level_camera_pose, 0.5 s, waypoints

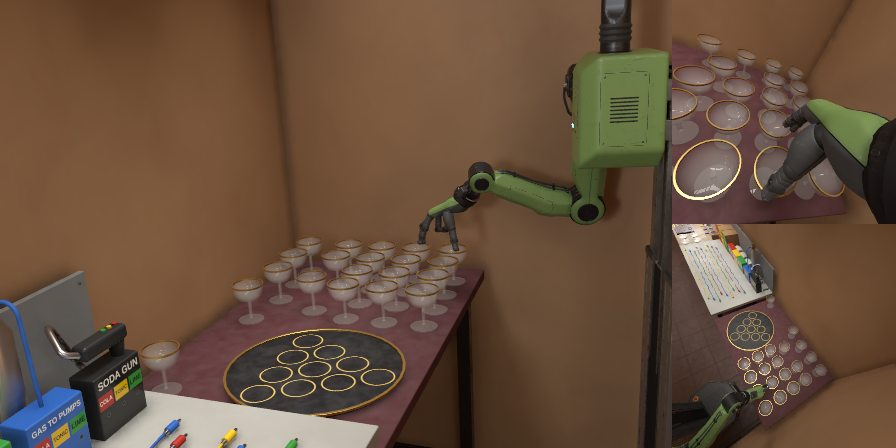R 237 615 1879, -15 98 -12, -73 -2 68, 96, tips 15 -10 124, 24 103 125, 6 103 125, -10 40 66. Base. Camera 774, -2 28 96, 100 8 0
R559654720485598488427498568096t500500500i500500500m500500500r500500500 B500500500

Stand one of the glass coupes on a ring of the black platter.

R563659721488598487428500569096i500501500
